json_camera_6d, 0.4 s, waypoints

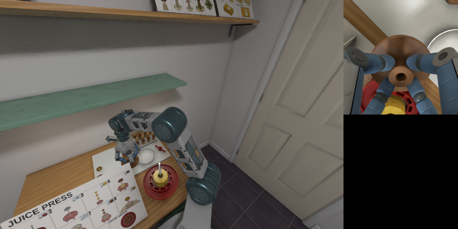R -248 255 725, -1 84 55, 82 -31 48, 30, tips 0 -24 156, 25 0 156, 0 25 157, -25 0 156. Base. Camera 782, 0 -83 -56
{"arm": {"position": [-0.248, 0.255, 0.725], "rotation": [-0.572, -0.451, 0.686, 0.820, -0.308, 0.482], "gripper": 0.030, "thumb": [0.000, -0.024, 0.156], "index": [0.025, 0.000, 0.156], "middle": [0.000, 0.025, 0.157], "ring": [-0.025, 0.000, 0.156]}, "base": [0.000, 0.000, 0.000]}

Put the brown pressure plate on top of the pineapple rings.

{"arm": {"position": [-0.122, 0.206, 0.652], "rotation": [-0.597, -0.432, 0.676, 0.802, -0.325, 0.501], "gripper": 0.015, "thumb": [0.000, -0.012, 0.151], "index": [0.006, 0.000, 0.147], "middle": [0.000, 0.004, 0.146], "ring": [-0.006, 0.000, 0.147]}, "base": [0.000, 0.000, 0.000]}
